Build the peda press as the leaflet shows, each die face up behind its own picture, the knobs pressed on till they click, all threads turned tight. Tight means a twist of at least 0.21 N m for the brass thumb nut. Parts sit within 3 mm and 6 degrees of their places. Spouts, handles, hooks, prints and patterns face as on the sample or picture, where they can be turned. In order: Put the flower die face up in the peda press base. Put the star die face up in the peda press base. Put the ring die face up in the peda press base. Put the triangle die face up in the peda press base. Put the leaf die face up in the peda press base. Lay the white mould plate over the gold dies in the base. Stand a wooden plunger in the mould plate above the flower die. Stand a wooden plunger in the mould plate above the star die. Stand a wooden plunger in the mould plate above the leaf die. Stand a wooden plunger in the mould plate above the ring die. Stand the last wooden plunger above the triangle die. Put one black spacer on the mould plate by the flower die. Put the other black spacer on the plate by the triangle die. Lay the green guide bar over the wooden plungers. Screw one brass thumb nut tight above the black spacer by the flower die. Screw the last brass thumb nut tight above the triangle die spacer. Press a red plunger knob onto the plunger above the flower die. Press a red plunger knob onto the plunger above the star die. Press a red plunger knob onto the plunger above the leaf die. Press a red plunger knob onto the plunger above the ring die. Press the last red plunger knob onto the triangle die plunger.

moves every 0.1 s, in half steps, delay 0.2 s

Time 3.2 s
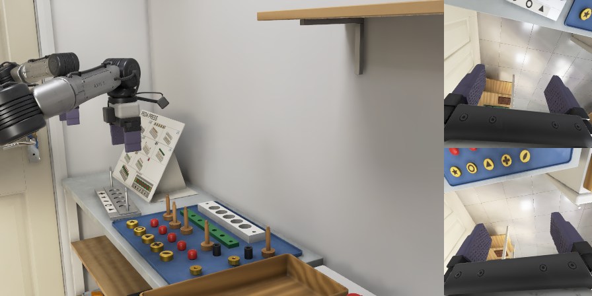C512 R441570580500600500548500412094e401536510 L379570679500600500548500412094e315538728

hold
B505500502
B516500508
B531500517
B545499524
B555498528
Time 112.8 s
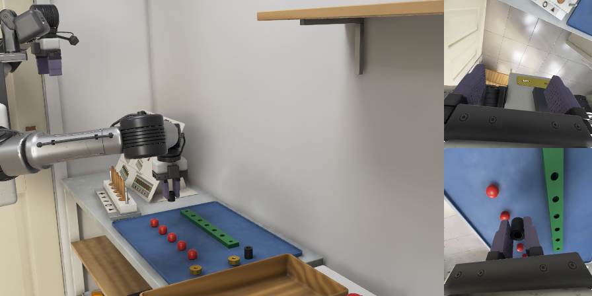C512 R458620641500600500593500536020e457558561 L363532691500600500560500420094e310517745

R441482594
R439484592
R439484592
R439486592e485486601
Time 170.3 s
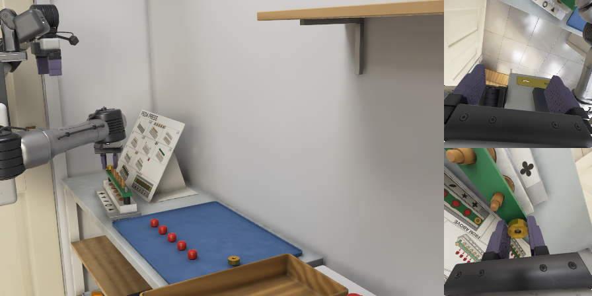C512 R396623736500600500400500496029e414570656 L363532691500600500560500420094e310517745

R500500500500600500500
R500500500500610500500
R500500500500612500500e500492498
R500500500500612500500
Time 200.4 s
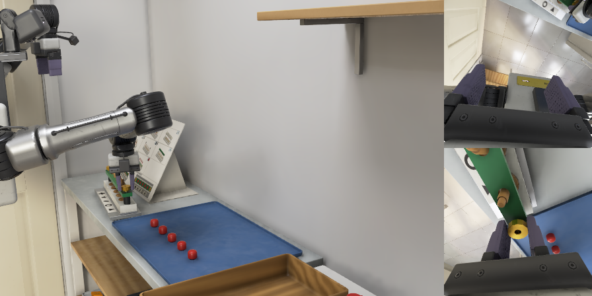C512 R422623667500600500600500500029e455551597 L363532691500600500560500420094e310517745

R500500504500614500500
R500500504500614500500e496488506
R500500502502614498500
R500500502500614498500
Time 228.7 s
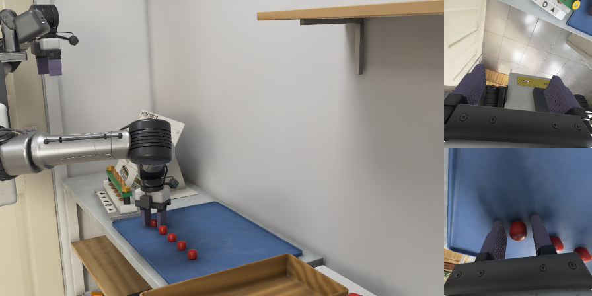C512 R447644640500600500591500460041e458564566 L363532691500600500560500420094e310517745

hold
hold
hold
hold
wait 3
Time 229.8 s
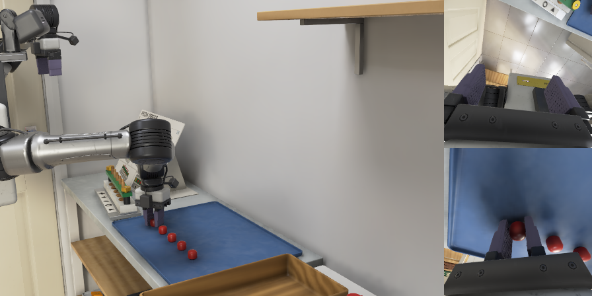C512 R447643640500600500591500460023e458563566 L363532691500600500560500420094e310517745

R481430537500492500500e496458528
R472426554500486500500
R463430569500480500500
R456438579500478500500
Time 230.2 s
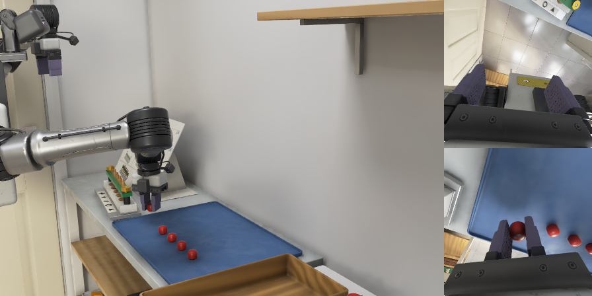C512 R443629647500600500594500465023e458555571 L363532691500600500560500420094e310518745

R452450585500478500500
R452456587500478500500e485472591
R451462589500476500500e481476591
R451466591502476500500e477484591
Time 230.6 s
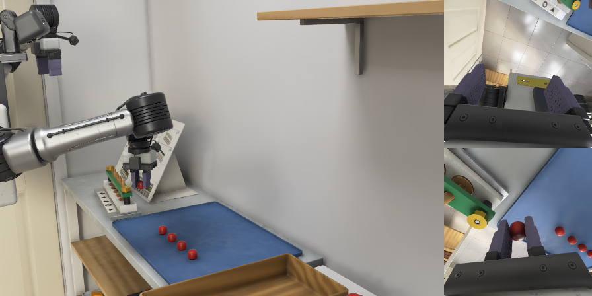C512 R433617664500600500598500481023e455549589 L363532691500600500560500420094e310518745

R449474591502476500500e473492590
R447476590500476500500e467494592
R447478592500474500500e461496593
R449482595500474500500e457502591
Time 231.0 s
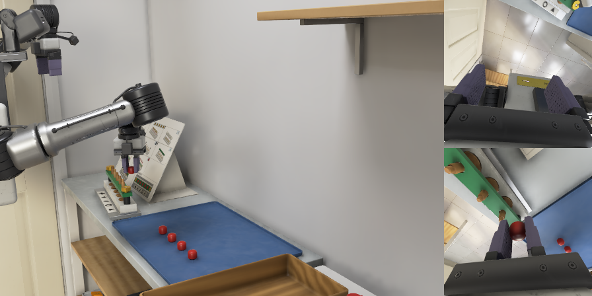C512 R423611684500600500600500499023e450546609 L363532691500600500560500420094e310517745

R449486595500474500500e453506589
R447490594502476500500e447510588
R447496592502476500500e444514584
R449502591502476500500e440520582
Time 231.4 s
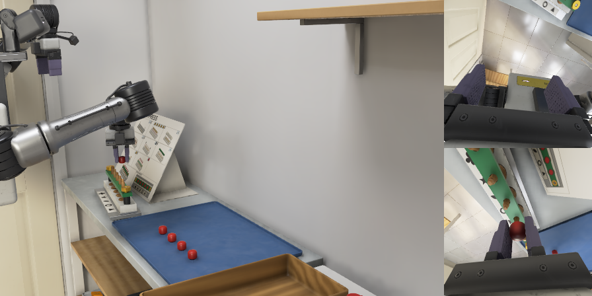C512 R412608704500600500598500518023e439548628 L363532691500600500560500420094e310517745

R456508579502478500500e443522572
R465518564500482500500
R477520542500488498500
R488520523
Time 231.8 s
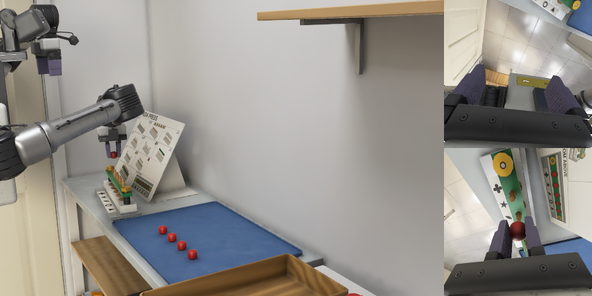C512 R402609721499600500594501533023e427552644 L363532691500600500560500420094e310517745

R497514510502498500500
R502508502
hold
hold
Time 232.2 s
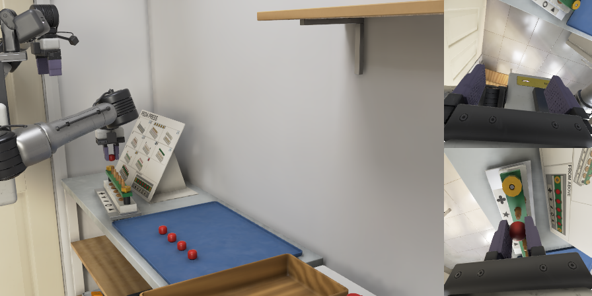C512 R400612724500600500593500536023e425555647 L363532691500600500560500420094e310517745

hold
R500508500
R500518500
R498522500
R500520500
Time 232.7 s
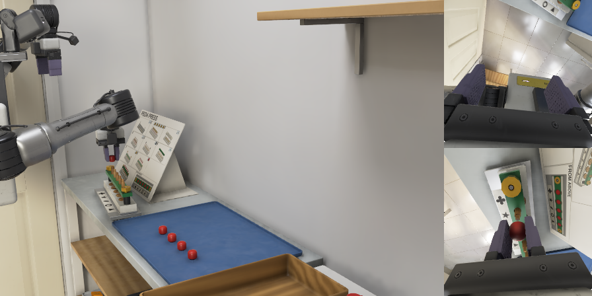C512 R400614724500600500593500536023e425556647 L363532691500600500560500420094e310517745

R500516500
R500516500
R500516500
R500518500
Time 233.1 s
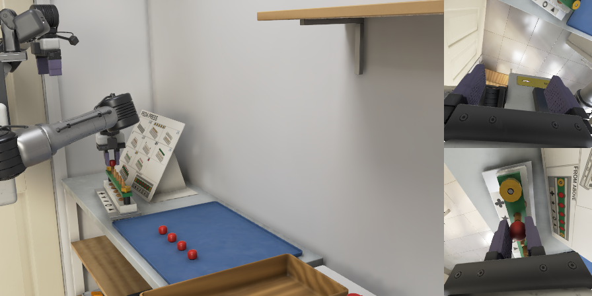C512 R400618724500600500593500536023e425558647 L363532691500600500560500420094e310517745

R500518500
R500522500
R498528498e498510504
R500530498e498508504
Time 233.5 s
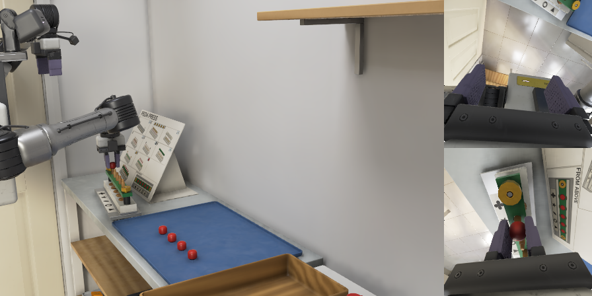C512 R400620724500600500593500536023e425560647 L363532691500600500560500420094e310517745

hold
hold
R498518496
R498506496
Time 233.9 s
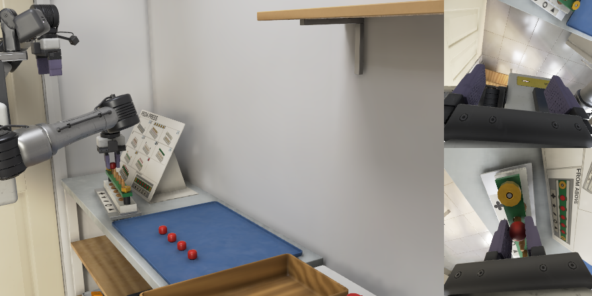C512 R401620724500600500593500536023e425559647 L363532691500600500560500420094e310517745

R498496498
R498486498
R500486500
hold
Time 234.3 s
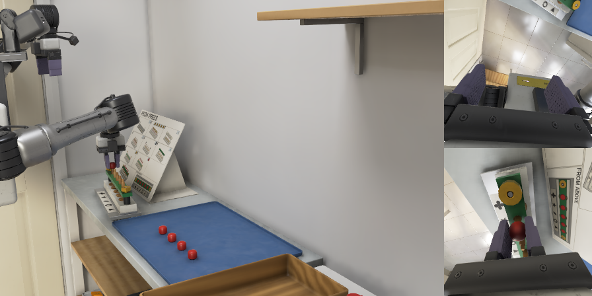C512 R400619724500600501593500536023e425558647 L363532691500600500560500420094e310517745

hold
hold
R500506500
R500512500
R500512500
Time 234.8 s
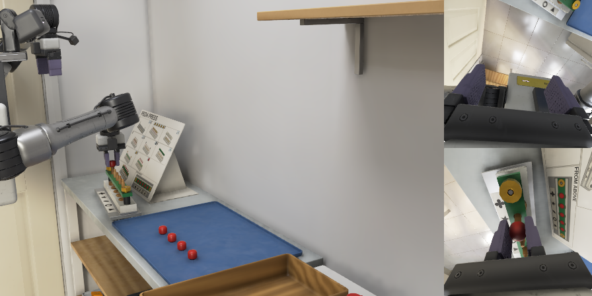C512 R400618724500600500593500536023e425558647 L363532691500600500560500420094e310517745

hold
R500500500
hold
R500500500500500500518
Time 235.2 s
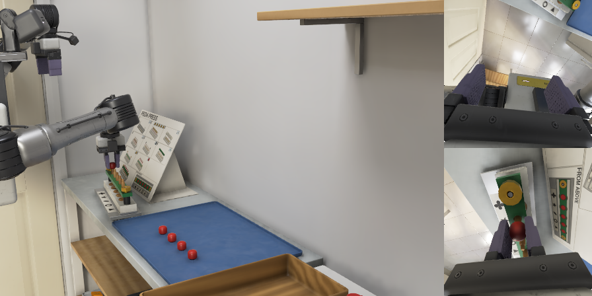C512 R400620724500600500593500536023e425559647 L363532691500600500560500420094e310517745

hold
hold
hold
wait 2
R500498498
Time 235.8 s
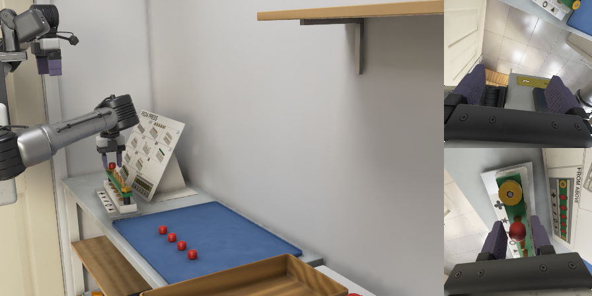C512 R400620724500600500593500536041e425559647 L363532691500600500560500420094e310517745

R500488496
R505476492
R514464475
R528456452e537462457
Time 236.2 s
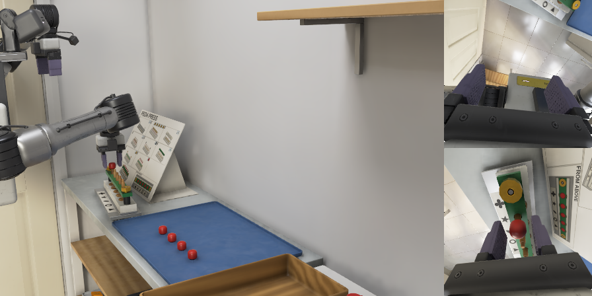C512 R401617723500600500593500536041e426557646 L363532691500600500560500420094e310517745

R541462429e553460436
R549474411e562468420
R551488403e565482413
R553496404e559486410
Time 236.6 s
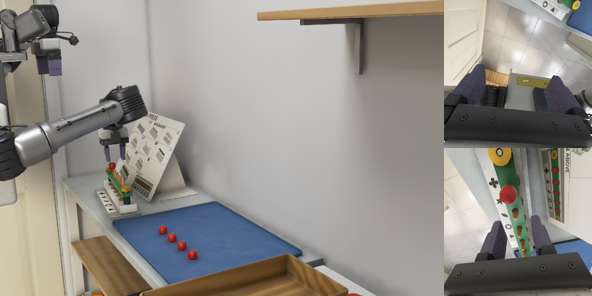C512 R408609709500600501593500536041e436550633 L363532691500600500560500420094e310517745

R555504404498500500500e553492410
R553508404e547496407
R553514402e543502405
R553516404e539506401
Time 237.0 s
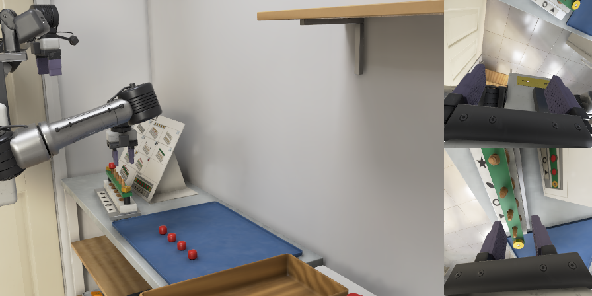C512 R419610689500600500593500536041e448548614 L363532691500600500560500420094e310517745

R553518406e533508400
R551522405e527512400
R551524405e522514397
R551526407e515518399
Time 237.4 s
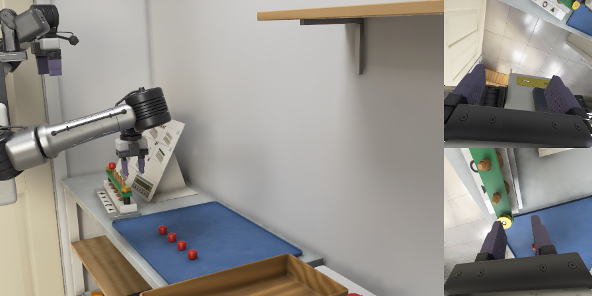C512 R431613669500600500593500536041e455550592 L363532691500600500560500420094e310517745

R551530407e509520400
R551532407e503520402
R551536409
R549540411
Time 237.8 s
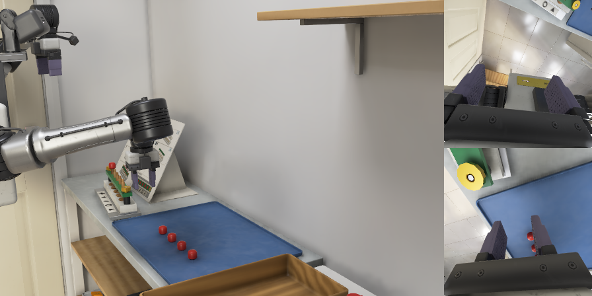C512 R442620649500600500593500536041e457554571 L363532691500600500560500420094e310517745

R546546415
R542548423
R532550440
R523546460e493518465
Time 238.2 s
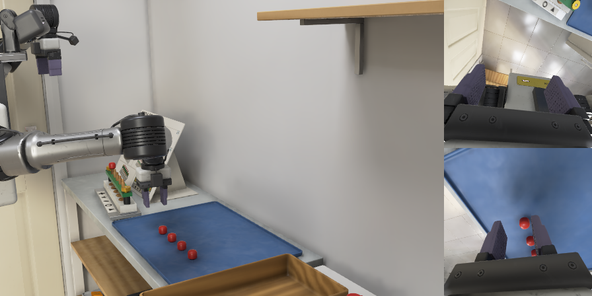C512 R451629631500600500593500536041e456561552 L363532691500600500560500420094e310517745

R514536477e497510488
R507524490
hold
R500504500
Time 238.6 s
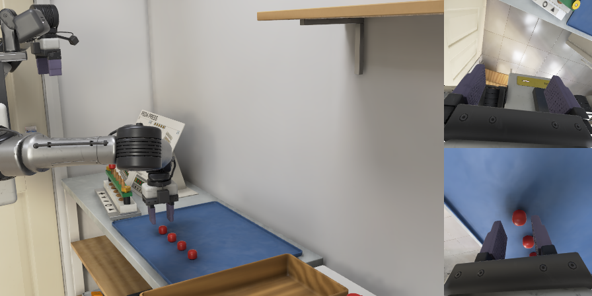C512 R455637625500600500593500536041e455564547 L363532691500600500560500420094e310517745

hold
hold
R502516500
R502530500
R500534500
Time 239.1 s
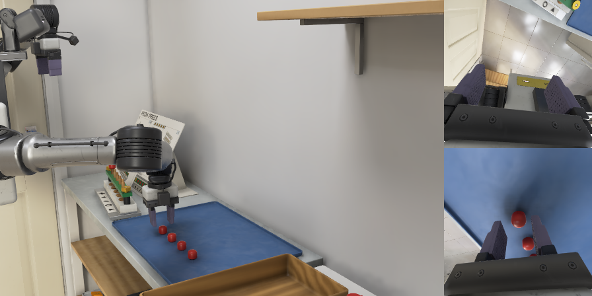C512 R455638625500600500593500536041e455565548 L363532691500600500560500420094e310517745

R500526500
R500514500
hold
hold
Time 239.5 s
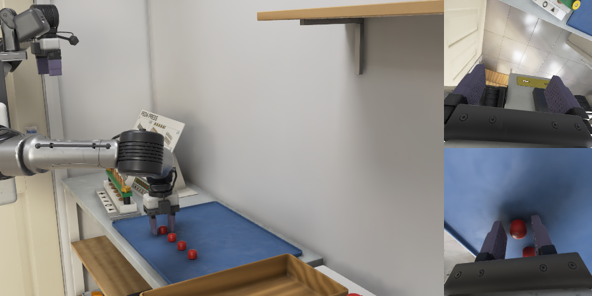C512 R455644625500600500593500536041e455567549 L363532691500600500560500420094e310517745

R500500500500500500460
hold
hold
hold
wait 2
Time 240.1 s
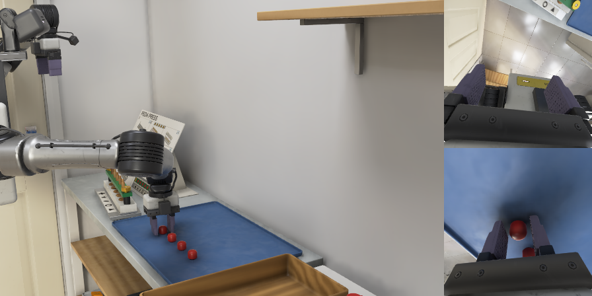C512 R455644625500600500593500536029e455567549 L363532691500600500560500420094e310517745

hold
hold
R500498500
R498488502
R495476508
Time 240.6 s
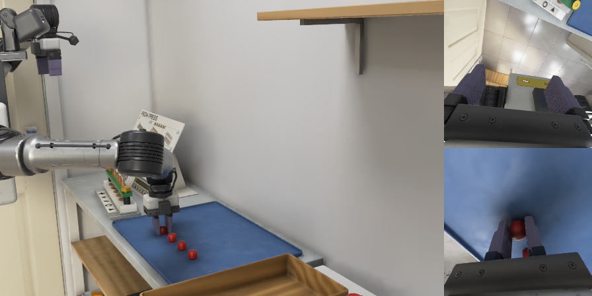C512 R455644625500600500593500536024e455567549 L363532691500600500560500420094e310517745

R486460525
R475446544
R463442563e510464557
R456444577
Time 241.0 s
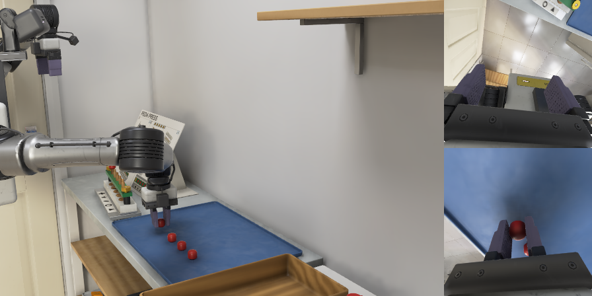C512 R452636630500600500593500536024e456564552 L363532691500600500560500420094e310517745

R454448583
R451450587
R449456589
R447458588e497472592
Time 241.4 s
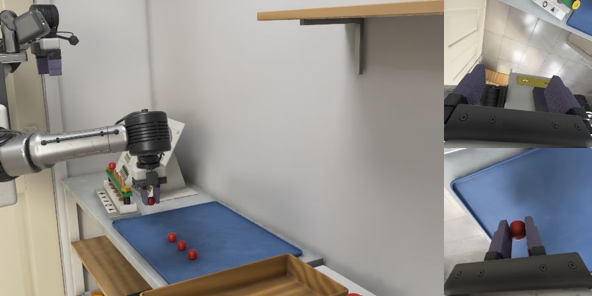C512 R443625647500600500593500536024e458557569 L363532691500600500560500420094e310518745

R449462589e491470596
R449464591e485472595
R447466590e479480597
R447466590e475484592
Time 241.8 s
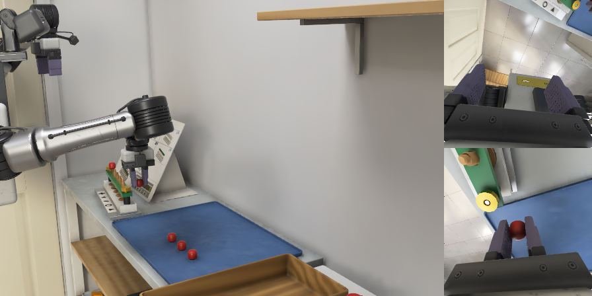C512 R432616666500600500593500536024e456551590 L363532691500600500560500420094e310517745

R447470590e469486594
R447474592e463488594
R447478594e459492591
R447482594e453496591
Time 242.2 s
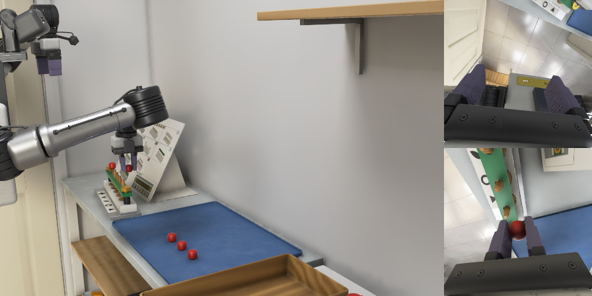C512 R420610685500600499593500536024e449548611 L363532691500600500560500420094e310517745

R447490590e449502589
R450498587e448508582
R459510571e455512567
R470522554
